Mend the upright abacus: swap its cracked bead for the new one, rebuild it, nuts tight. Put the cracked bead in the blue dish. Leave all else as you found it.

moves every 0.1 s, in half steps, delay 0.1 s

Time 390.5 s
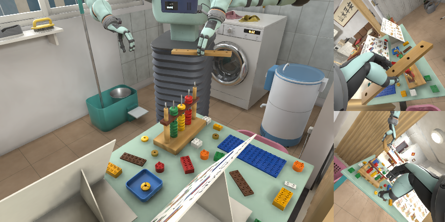C533 R459573482519594473569468435042t513512605i520566605m505566605e393499554 L532569456488599506538499593024t514479604i520442605m506443604e621523480

R543486459484520496500e491570475
R537486462486524496500e492576479
R528482467491528495500e494586485
R519484478497530496500e495592491
R505486489502530496500e498598500
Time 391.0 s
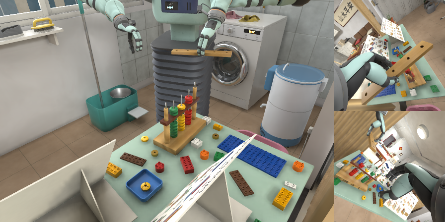C533 R467569471514591461551460424042t513512605i520566605m505566605e392519548 L532569455488599506538499593024t514479604i520442605m506443604e621523480

R490492499508532497500e501606510
R473494511514530500500e506606521
R459498525520526500500e508602531
R447506536522524501500e511598540
R438510545524520503500e515590544
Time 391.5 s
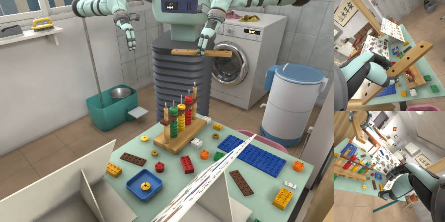C533 R460569474507596472530471409042t513512605i520566605m505566605e393541553 L532569456488599506538499592024t514479604i520442605m506443604e621523480

R435512553526516505500e516580548 Lt501472489
R435514557524512505500e518568551
R437514557522510505500e518558551
R443514554518506504500e517546544
R454510547516504504500e514534536
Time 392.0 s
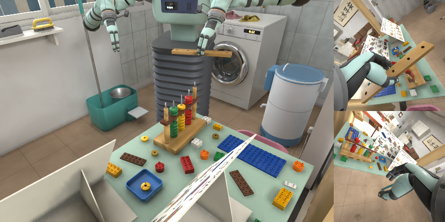C533 R441574491502600494518493402042t513512605i520566605m505566605e398565570 L532569456488599506538499592024t513479604i520443605m506443604e621523480

R465508536512504503500e511522526
R479504524508502503500e508512515
R490502513e503506504
hold
hold
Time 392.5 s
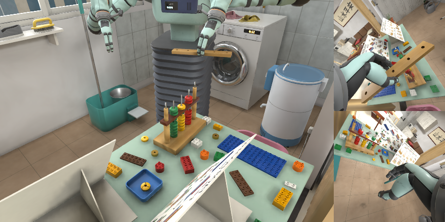C533 R435575496501600500517500401042t513512605i520566605m505566605e400568575 L532569456488599506538499592024t513479604i520443605m506443604e621523480

hold
R500496502
B501499502
B502495508
B505490516
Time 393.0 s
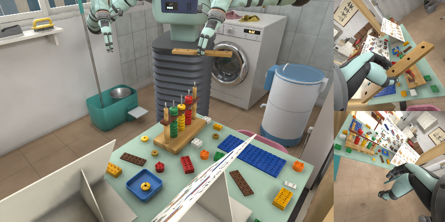C533 R435575496500600500517500402042t513512605i520566605m505566605e399568574 L532569456487599506537499593024t513479604i520443605m506443604e621523480

B508485524
B511480532
B514475540
B516470547
B519466554
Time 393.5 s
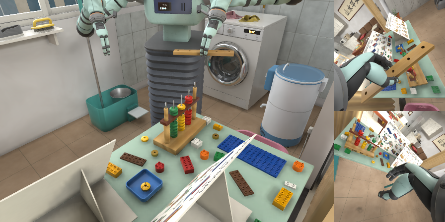C533 R432575482500600500531500405042t513512605i520566605m505566605e385568554 L534569456487599504524499597024t513479604i520443605m506443604e618524493

B521463560
B523460565
B525457570
B527455573
B528453576
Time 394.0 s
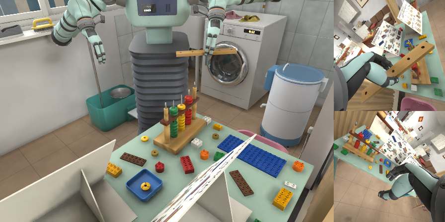C533 R432575459500600500552500415042t513512605i520566605m505566605e372568523 L537569457486599501501499600024t513479604i520443605m506443604e612524510

B528452579
B529451580
B529451580
B529451580
B529452578
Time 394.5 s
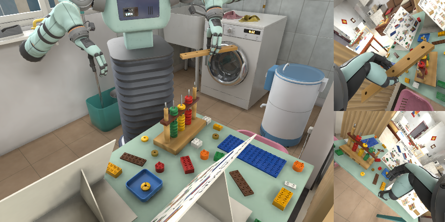C533 R440575429500600500575500434042t513512605i520566605m505566605e363568472 L540569459487599497471499596024t513479604i520443605m506443604e596524532

B528453575
B526455572
B524458569
B523461564
B521464558
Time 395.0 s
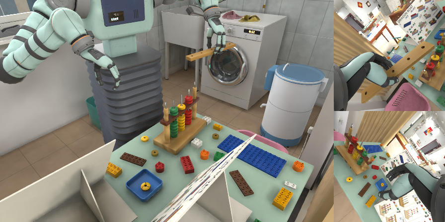C533 R456575402500600500592500460042t513512605i520566605m505566605e371568415 L543569461488599493443499582024t513479604i520443605m506443604e571523550

B518468552
B516472546
B513476538
B510481530
B507486522
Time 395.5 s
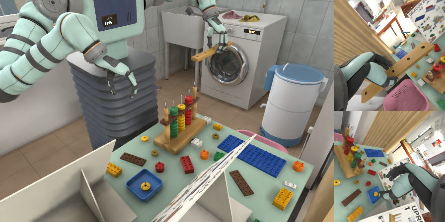C533 R467575391500600501597500475042t513512605i520566605m505566605e381568393 L544569463489599491431499572024t513479604i520443605m506443604e559523555

B505491515
hold
hold
hold
hold
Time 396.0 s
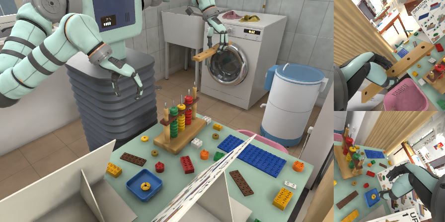C533 R471575390500600500598500479042t513512605i520566605m505566605e385568386 L545569464490599491428499570024t513479604i520443605m506443604e555523556

hold
hold
hold
hold
hold
hold
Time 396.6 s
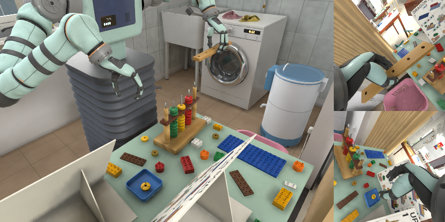C533 R471575389500600500598500479042t513512605i520566605m505566605e385568386 L545569464490599491429499570024t513479604i520443605m506443604e555523556

hold
R498520514498492500500t500502500m500499500
R501546528498482500500t500507499i500497500m500497499
R503564541496476498500t500503500i500498500m500498500
R502578549496472498500t500505500i500497500m500497500e490562563
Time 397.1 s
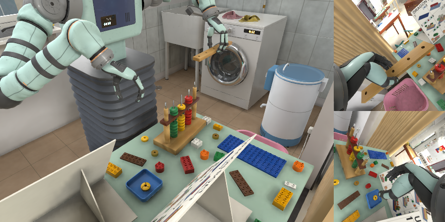C533 R471581392500600500599500485039t513514604i520566605m505565605e384572389 L545569464490599491429499570024t513479604i520443605m506443604e555523556

R502582553496470500500t500499500i500499500m500499500e490560567
R502582551494470499500
R504584551494470497500
R502584551496470498500
R502582551496468498500e490526549
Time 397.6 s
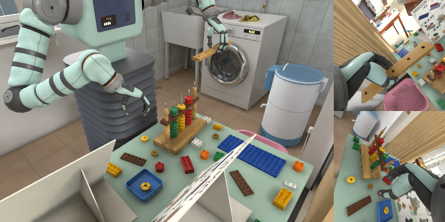C533 R472607407503600495599498517035t513516604i519564605m505563605e380588409 L545569464490599491429499570024t513479604i520443605m506443604e555523556

R502584551496468498500e494524546
R502582549494470497500e497518538
R502578547494472497500e500514530
R501564540496476500500e504510521
R500546530498482500500e505506513
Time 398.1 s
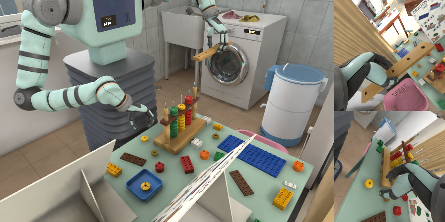C533 R473628419506600492591498542036t513515604i519564605m505563605e379592418 L545569464490599491429499570024t513479604i520443605m506443604e555523556

R498522514e503504506
R498504504
hold
hold
hold
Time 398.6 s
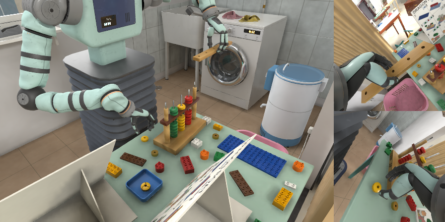C533 R474635423507599492587498549036t513515604i519564605m505563605e380593420 L545569464490599491429499570024t513479604i520443605m506443604e555524556

hold
hold
R498498498
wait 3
R500520498t500497500i501503500m500503500
R500544496
R500544498
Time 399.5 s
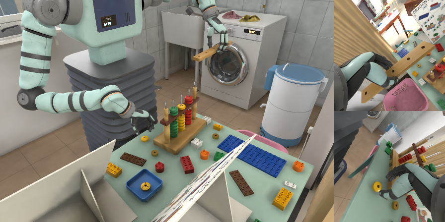C533 R474637423506599492587498549037t513515604i520564605m505564605e380594420 L545569464490599491429499570024t513479604i520443605m506443604e555524556

R498532500i500501500
R498516502
hold
hold
hold
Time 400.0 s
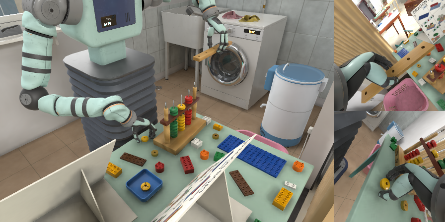C533 R474645423506599492587498549041t513513604i520566605m505566605e380594421 L545569464490599491429499570024t513479604i520443605m506443604e555524556

Rt500505500i500495500m500495500
R498496502
Rt500505500i500495500
R498498502t500504500i500495500m500496500
Rt500503500i500495500m500496500
Rt500503500i500495500m500496500
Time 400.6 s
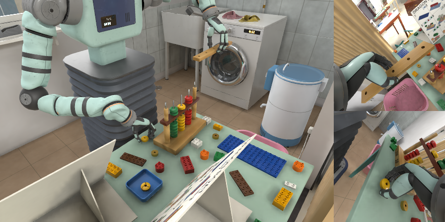C533 R474645423507599492587498549030t513518604i520560605m505561605e380594422 L545569464490599491429499570024t513479604i520443605m506443604e555524556

Rt500504500i500495500m500496500
Rt500499500i499500500m500496500
Rt500501500i500498500m500501500
R498496500t500506499i499496499m500499499
R498490500t501511498i499494499m500497499
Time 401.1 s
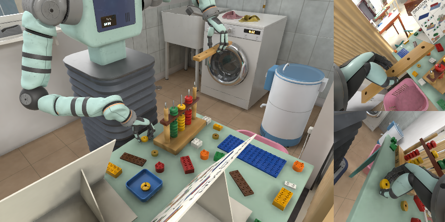C533 R474645423507599492587498549027t513518605i520557606m505557605e380594422 L545569464490599491429499570024t513479604i520443605m506443604e555524556

R498480500t501512497i499494498m500495498
R498472500i499493498
R498468502t501511498m500495499
R500480502
R500492500t501512498
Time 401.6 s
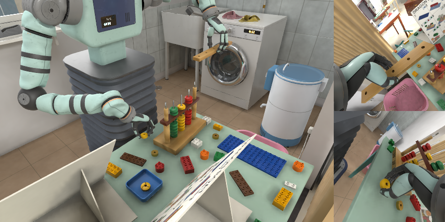C533 R474639423507599492587498549024t513520604i520557605m505556605e380593420 L545569464490599491429499570024t513479604i520443605m506443604e555524556

Ri499493498e502502504
hold
hold
R507476507500508500500
R520452515500518500500
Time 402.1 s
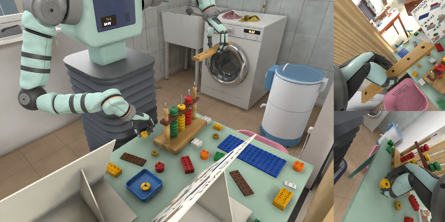C533 R474638423506599492588498548024t513520605i520557605m505556605e380594421 L545569464490599491429499570024t513479604i520443605m506443604e555524556

R530436518500526500500
R534426520500530500500e540520537
R536422522500532500500
R536422522500534500500
R536422520498534500500e568512524
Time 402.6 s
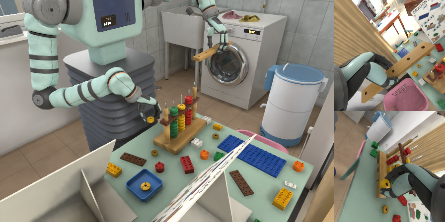C533 R483619428504599491597498523024t513520605i520557605m505556605e392599430 L545569464490599491429499570024t513479604i520443605m506443604e555523556

R536424518498534500500e571504497
R536430516500534500500e572496485
R535438514500534500500e576494491
R535442514500532500500e577490495
R535446510500530500500e577486495
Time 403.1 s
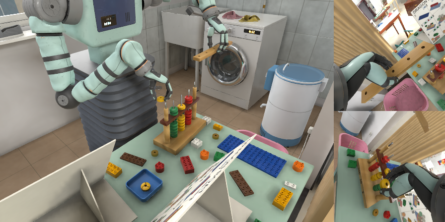C533 R493602432501599489600499493024t513520605i520557605m505556605e409599429 L545569464490599491428499570024t513479604i520443605m506443604e555523556

R544450505500526498500e578478489
R550458500500520498500e575472481
R554474490500520500500e565468466
R548494484500520500500e548466455
R532510486500514498500e522472452
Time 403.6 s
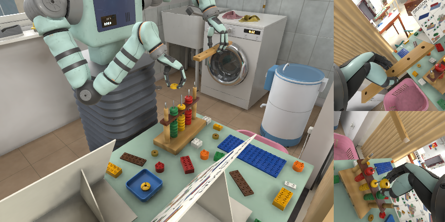C533 R506591433498599489595499469024t513520605i520557605m505556605e429592425 L545569464490599491428499570024t513479604i520443605m506443604e555523556

R515520494500506498500e504480454
R502512498e499490472
R496502500e499498490
Re498498496
R498498500
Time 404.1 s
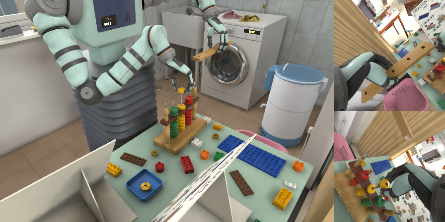C533 R511594431498599489593498463024t513520605i520557605m505556605e432588416 L545569464490599491429499570024t513479604i520443605m506443604e555523556

hold
hold
R496500498
R497506496e498492480
R498508498e499488474
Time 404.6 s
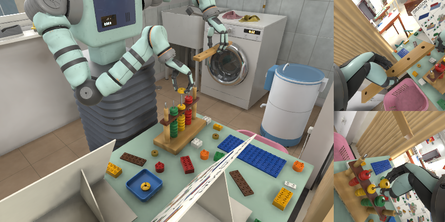C533 R511595431498599490593498463024t513520605i520557605m505556605e432587414 L545569464490599491429499570024t513479604i520443605m506443604e555523556

R498510500e498490480
R498510500e495494487
R496508500e497498492
R496504500
R498500500
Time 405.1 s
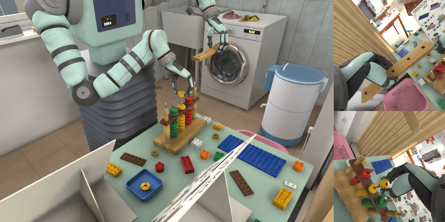C533 R511598430498599489593498463024t513520605i520556605m505556605e431586411 L545569464490599491429499570024t513479604i520443605m506443604e555523556

hold
hold
R498512500 Lt503472490i499514495m498512496
R498528500
R496534500
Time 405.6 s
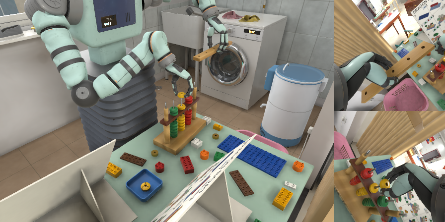C533 R511600430498599490593498463024t513520605i520556605m505556605e430586411 L545569464490599491429499570024t513479604i520443605m505443604e555523556

R496532500t501513497i500494499m500495498
R498524500
R498516502
hold
hold
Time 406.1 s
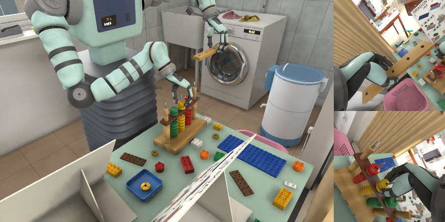C533 R511608431498599489593498463023t513520605i521556606m506556605e428587410 L545569464490599491429499570024t513479604i521443605m503443605e555523556

Rt501511497i499495499m499496498
Rt501509498m499497499
hold
Ri499495499m500497499
Rt501507498i499496499m500498499
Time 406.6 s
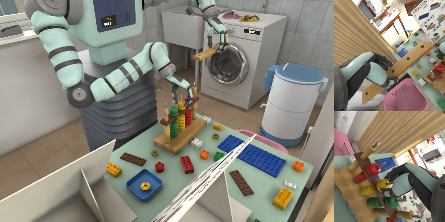C533 R511608431498599490593498463024t513520605i521557606m505556605e428587410 L545569464490599491429499570024t513479604i521443605m503443605e555523556

Rt500502500i500499500m500499500
Rt500499500i500501500m500501500
Rt500499500i500501500
Rt500499500i500502500m500502500
Rt500498500i500503500m500503500
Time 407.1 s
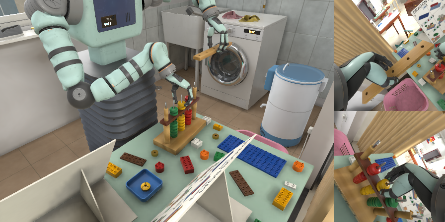C533 R511608431498599490593498463027t512518605i521558606m505557605e428587410 L545569464490599491429499570024t513479604i521443605m503443605e555523556

Rt500495500i500507500m500506500
Rt500492500i500509500m500509500
Rt500494500
Rt500497500
hold
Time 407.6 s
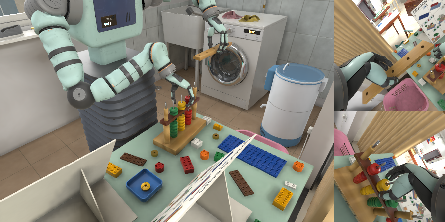C533 R511608431498599490593498463043t512511605i521567606m505566605e428587410 L545569464490599491429499570024t513479604i521443605m503443605e555523556

Rm501501500
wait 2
Ri499500499
R498490500
R496480500
R496458500
R498438500e523492507
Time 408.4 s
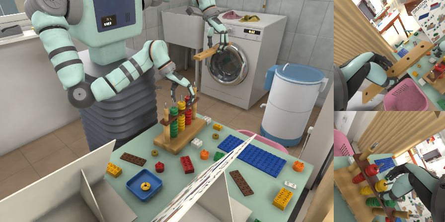C533 R511605430498599490593498463044t512511605i520568605m506568605e428587410 L545569464490599491429499570024t513479604i521443605m503443605e555523556

R496430500e528486501
R494432497502502500500e528478487 L494498497
R488450486509504495500e507484479 L480506483500498500500
R479470473515508490500 L466516468
R470482462524510489500 L453524456500496500500
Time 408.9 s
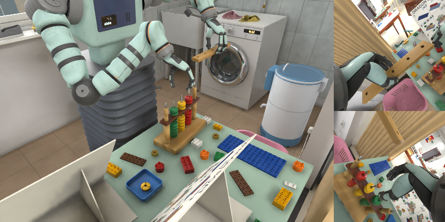C533 R509589428502600496592497460044t512511605i520568605m506568605e431584408 L541571461489599491428499569024t513479604i521443605m503443605e557527550

R465484457528512487500 L447526453
R463484455530512484500 L447526453500496500500
R463484455530512484500 L449526454498496500500
R463484457528512485500 L447526453498496500500
R465486457528514485500 L447526453498496500500
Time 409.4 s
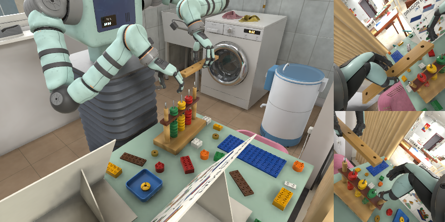C533 R501585417515597521587497450044t512511605i520568605m506568605e417586404 L529579448490599490425499567024t513479604i521443605m503443605e558536533

R465486457528514485500 L449528454500496500500
R465486457528512485500 L449528454500496500500
R472488466522510489500 L451526454498496500500
R481492477515506492500 L455524458498496500500t502472490i497515496m501512496
R491494491 L467522474
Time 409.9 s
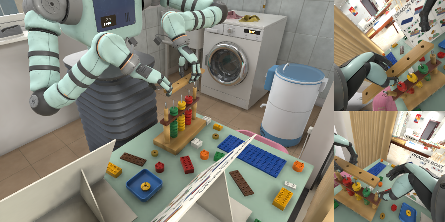C533 R493582407530586541580500441044t512511605i520568605m506568605e401588403 L515587435490599489423499563024t513479604i521443605m503443605e553545511

R498496500502502498500 L483520488
L494512497
L498502502
hold
hold
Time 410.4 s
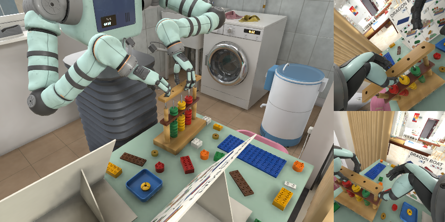C533 R493582406532585543580500440044t512511605i520568605m506568605e399588404 L512592432490599489422499563024t512479604i520443605m504442605e549549506

hold
R503512510 L500498502500496502500
R508528517 L500500504498494502500
R512532520 L498500504498496500500
R511530522498500500500
R508526517
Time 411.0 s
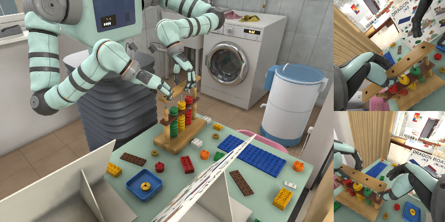C533 R495588409532585542580500440044t512511605i520568605m506568605e399591409 L511592432490599488421499561024t512479604i520443605m504442605e549550506

R507518511
R503508506
hold
hold
Rt501503500i500497500m500497500
Rt501505500i500495500m500495500
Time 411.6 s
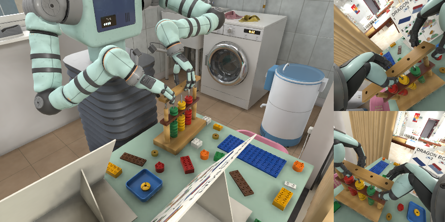C533 R496592411532585542580500440044t512511605i520568605m506568605e399593411 L512592432490599488421499561024t512479604i520443605m504442605e549550506

Rt500505500
Rt500505500i500496500m500495500
Rt500504500i500496500m500495500
Rt500504500i500496500m500495500
Rt500504500i500496500m500495500
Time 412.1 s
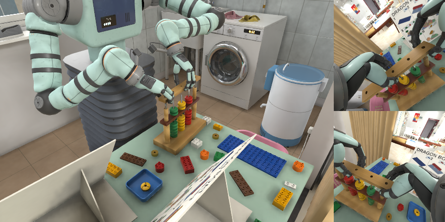C533 R496592411532585542580500440030t513518605i520560605m506559605e399593411 L512592432490599488421499561024t512479604i520443605m504442605e549550506

Rt500505500i500496500m500495500
Rt500500499m499500500 Lt504473490i498516494m500513494
Rt500506499i500499500m500497499
Rt501518496i499494499m499492497
Rt503528491i499489497m499487495
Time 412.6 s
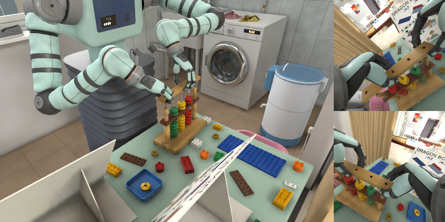C533 R496592411532585542580500440026t513519605i520558605m505558605e399593411 L512592432490599488421499561024t512480604i520443605m505443605e549550506

Rt503530489i499487496m499485494
Rt503530488i499486495m500483493
Rt503529489
Ri498486496
hold
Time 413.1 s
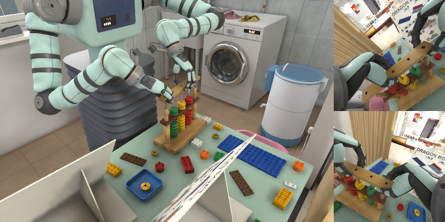C533 R496592411532585542580500440024t513521605i520557605m507557605e399593411 L512592432490599488421499561024t512480604i520443605m505443604e549550506

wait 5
R500500502 L500500502
R502504502 L502504500
R502508502 L502506500
R500508502 L500508502
R500508502 L498510502
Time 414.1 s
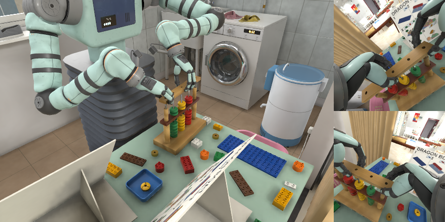C533 R496593411532585542580500440024t513521605i520557605m507557605e399593412 L512593432490599488421499561024t512480604i520443605m505443604e549550506

R500508502 L498508502
R498504502
Rt504530488 L498500502t505471490i498515495
hold
hold
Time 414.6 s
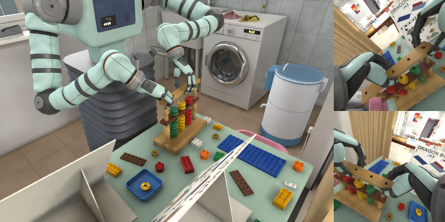C533 R496595411532585542580500440024t513521605i520557605m507557605e398593413 L512596432490599488421499561024t512480604i520443605m505443604e548552506

R500506504 L500506502
R500516504 L500514502
R500518502 L500518502
R500516502 L498516502
R498510502 L498508502
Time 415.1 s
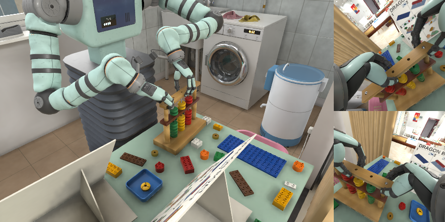C533 R496599411532585542580500440024t513521605i520557605m507557605e397594414 L512599432490599488421499561024t512480605i519443605m505443604e548554507

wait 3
Rt502516496i499493498m499492497 Lt502485496i499508498m500506498
Rt499500500i500499500m500499500 Lt501500500i500501500m500501500
Rt500499500i500501500m500501500 Lt500501500i500499500m500499500
Rt500499500i500502500m500502500 Lt500501500i500498500m500498500
Rt500499500i500502500m500502500 Lt500501500i500498500m500498500
